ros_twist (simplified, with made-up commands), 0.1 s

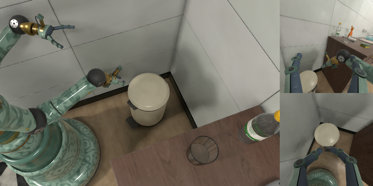R 421 -240 720, 56 -14 -82, -25 -97 0, 13, tips 0 -12 96, 0 12 97. L 374 -62 933, 33 -94 -7, -93 -34 13, 83, tips 0 50 96, 0 -49 97. Camera 106 -552 1545, 34 23 -91, 55 -83 -1

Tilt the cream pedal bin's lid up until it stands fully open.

right_twist: {linear: {x: -0.001, y: -0.001, z: -0.094}, angular: {x: 0.00, y: 0.00, z: 0.00}}
right_gripper: {position: 0.014}
right_thumb: {thumb_x: 0.000, thumb_y: 0.000, thumb_z: 0.000}
right_index: {index_x: 0.000, index_y: 0.000, index_z: 0.000}
left_twist: {linear: {x: 0.000, y: -0.004, z: -0.092}, angular: {x: 0.00, y: 0.00, z: 0.00}}
left_gripper: {position: 0.083}
left_thumb: {thumb_x: 0.000, thumb_y: 0.000, thumb_z: 0.000}
left_index: {index_x: 0.000, index_y: 0.000, index_z: 0.000}
